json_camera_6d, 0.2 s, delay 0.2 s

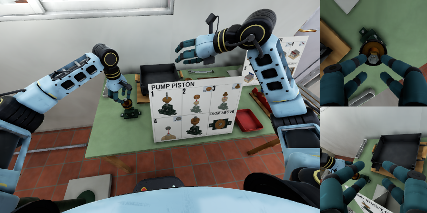R 87 -196 438, -63 -6 77, 77 -10 62, 30, tips 19 -23 131, 19 23 131, -19 23 131, -19 -23 131. L -192 -46 573, 0 60 80, -58 65 -49, 23, tips 18 20 131, 19 -20 131, -19 -20 131, -19 20 131. Base. Camera 1374, 0 -60 -80
{"right": {"position": [0.087, -0.196, 0.438], "rotation": [-0.038, -0.993, -0.114, 0.775, -0.102, 0.624], "gripper": 0.030, "thumb": [0.019, -0.023, 0.131], "index": [0.019, 0.023, 0.131], "middle": [-0.019, 0.023, 0.131], "ring": [-0.019, -0.023, 0.131]}, "left": {"position": [-0.192, -0.046, 0.573], "rotation": [0.815, 0.462, -0.351, -0.580, 0.649, -0.493], "gripper": 0.023, "thumb": [0.018, 0.020, 0.131], "index": [0.019, -0.020, 0.131], "middle": [-0.019, -0.020, 0.131], "ring": [-0.019, 0.020, 0.131]}, "base": [0.000, 0.000, 0.000]}

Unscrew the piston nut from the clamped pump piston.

{"right": {"position": [0.087, -0.196, 0.438], "rotation": [-0.039, -0.993, -0.115, 0.774, -0.103, 0.624], "gripper": 0.031, "thumb": [0.019, -0.023, 0.131], "index": [0.019, 0.024, 0.131], "middle": [-0.019, 0.024, 0.131], "ring": [-0.019, -0.023, 0.131]}, "left": {"position": [-0.175, -0.052, 0.578], "rotation": [-0.095, 0.795, -0.598, -0.995, -0.076, 0.057], "gripper": 0.023, "thumb": [0.018, 0.019, 0.131], "index": [0.019, -0.020, 0.131], "middle": [-0.019, -0.020, 0.131], "ring": [-0.019, 0.020, 0.131]}, "base": [0.000, 0.000, 0.000]}
